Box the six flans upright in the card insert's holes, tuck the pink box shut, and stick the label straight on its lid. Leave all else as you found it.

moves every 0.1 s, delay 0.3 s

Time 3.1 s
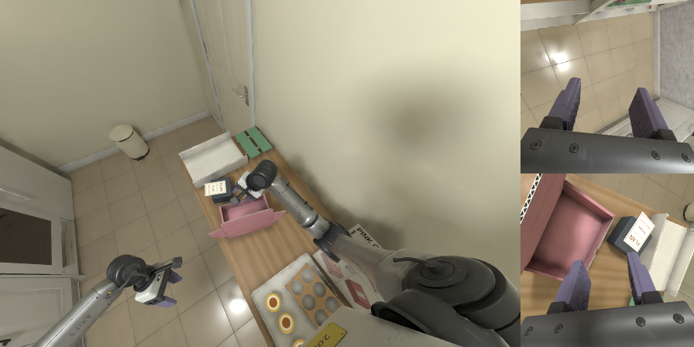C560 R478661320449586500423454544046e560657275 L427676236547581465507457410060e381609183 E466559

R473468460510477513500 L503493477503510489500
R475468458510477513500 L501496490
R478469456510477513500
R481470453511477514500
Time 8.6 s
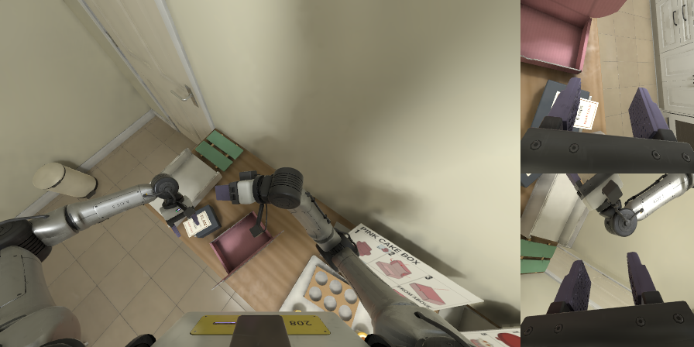C568 R474615288414549513450422463046e560650246 L432665267522569431424468444060e362600254 E500569

B516531433
B512528438
B509526443
B507523450
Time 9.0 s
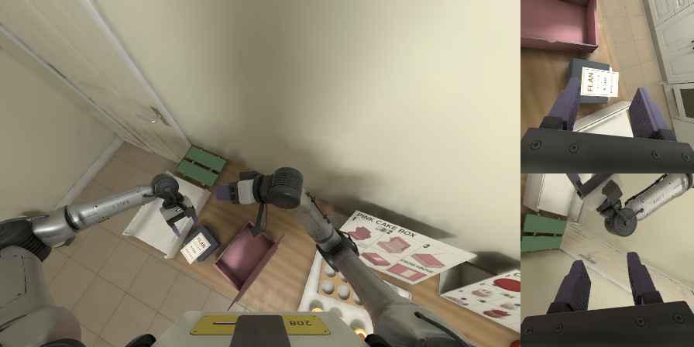C569 R473618284414549512450422463046e558652242 L431668263522569431424468443060e361602250 E500569

B506520457
B505516464
B503512471
B501509478
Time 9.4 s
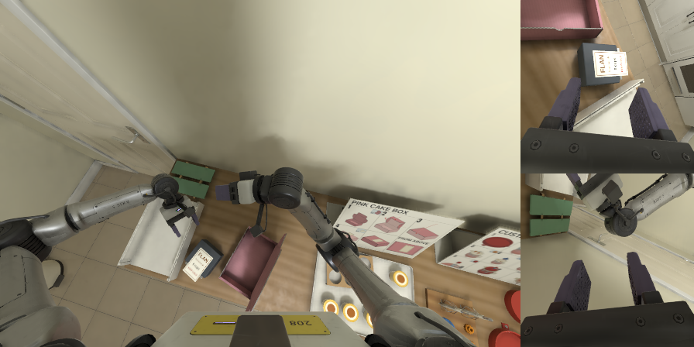C569 R476616283413549511451422462046e562651242 L434666262523569431425468443060e365600248 E500569

B501506486
hold
hold
hold
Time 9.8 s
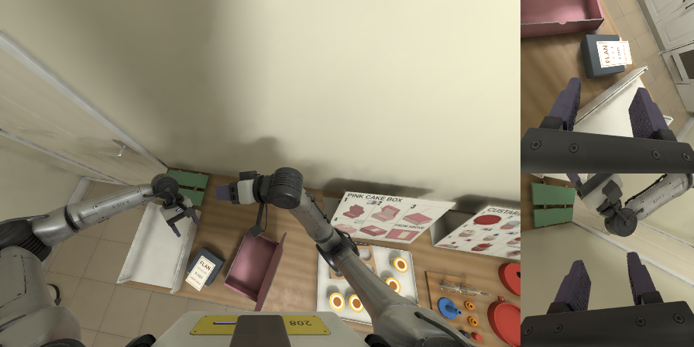C569 R476616282413549511451422462046e563651243 L435666261524569432425468442060e365600246 E500569

hold
hold
R506513502503500496500 L507507494500506498500
R512527505507500491500 L515514487500512496500
